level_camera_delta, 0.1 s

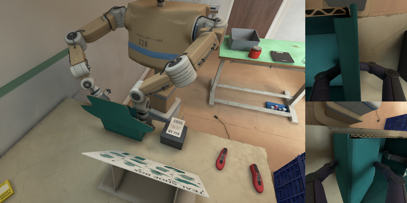R -249 666 568, 46 87 -20, 81 -50 -31, 84, tips 0 -51 146, 0 49 147. L -66 720 490, 2 100 4, 92 0 -38, 4, tips 0 10 130, 0 -10 129. Base. Camera 735, -2 70 71, 100 3 0

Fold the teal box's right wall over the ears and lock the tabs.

R502502499500500499480t500509500i500491500 L501507500501500499496t500492495i500513492
